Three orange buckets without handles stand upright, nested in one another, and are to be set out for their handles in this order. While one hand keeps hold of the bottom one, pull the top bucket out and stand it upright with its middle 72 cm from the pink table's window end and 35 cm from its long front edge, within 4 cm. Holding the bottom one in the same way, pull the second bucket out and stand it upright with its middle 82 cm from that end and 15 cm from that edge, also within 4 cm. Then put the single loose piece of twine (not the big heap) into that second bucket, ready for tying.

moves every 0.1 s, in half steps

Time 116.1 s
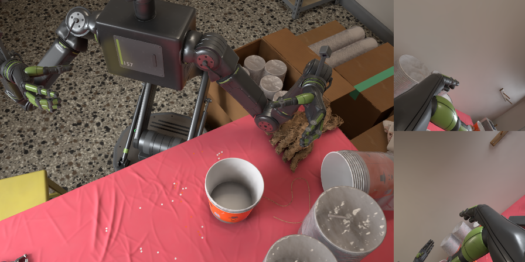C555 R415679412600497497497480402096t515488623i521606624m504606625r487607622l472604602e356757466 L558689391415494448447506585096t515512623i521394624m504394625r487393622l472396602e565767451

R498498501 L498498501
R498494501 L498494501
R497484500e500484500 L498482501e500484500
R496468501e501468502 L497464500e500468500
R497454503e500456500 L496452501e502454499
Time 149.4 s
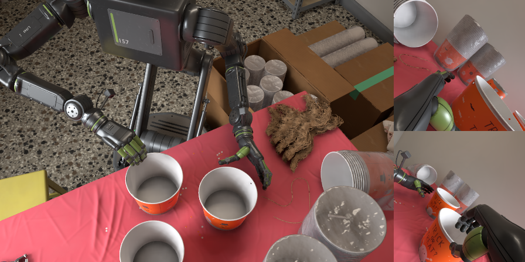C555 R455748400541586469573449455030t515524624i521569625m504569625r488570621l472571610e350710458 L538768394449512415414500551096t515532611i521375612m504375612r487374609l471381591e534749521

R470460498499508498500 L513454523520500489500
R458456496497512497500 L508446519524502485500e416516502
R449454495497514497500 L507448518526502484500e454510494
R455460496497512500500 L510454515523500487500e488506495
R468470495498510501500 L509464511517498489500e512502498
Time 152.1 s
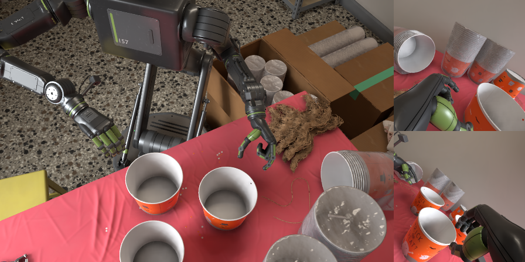C555 R442735399538584462566447447030t515524624i521569625m504569625r488570621l472571610e341703466 L547757399456551426415501552044t515494622i515413621m506457574r490460566l478461560e528751521

L553520483527502476500t501488484i501511485e574498468
L554520484528502474500t501490486i501510489e579490467
L552518488529502476500t501488491i501510496e573488466
L549514491528502477500t500490497i501512499
L548512492529502476500t501488499i502512500
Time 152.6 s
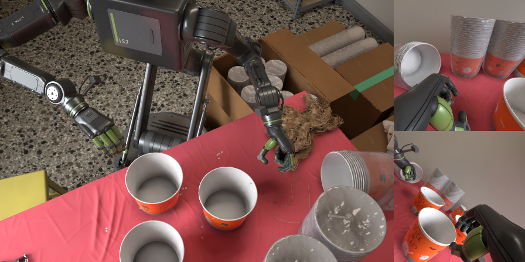C555 R442735399538585462566447447030t515524624i521569625m504569625r488570621l472571610e341703466 L562763396469577444417506555018t517477606i517432608m506457574r490460566l478461560e547749512

L545512494529502476500i502512500
L543512496528500474500i501505500
L540514498528500474500t500495500i500504500
L536514499528498474500t500494500
L530516502528498474500t500502500i500503500l501500499
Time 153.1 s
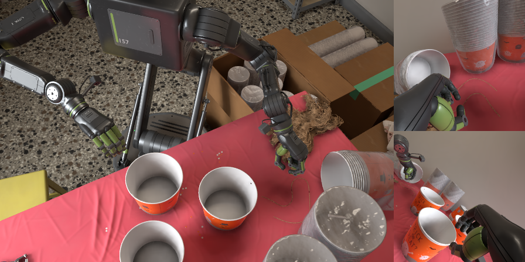C555 R442735399538585462566447447030t515524624i521569625m504569625r488570621l472571610e341703466 L574768396489594467418510557003t517466606i518441608m506457574r490460566l478461560e560745502

L527518504528496474500i500501500l501500500
L522524505528496477500t500498500e531486465
L517526504526496478500t500496500e526486466
L511522504522496479500e519492469
L505516503516496485500t500500499i500502499
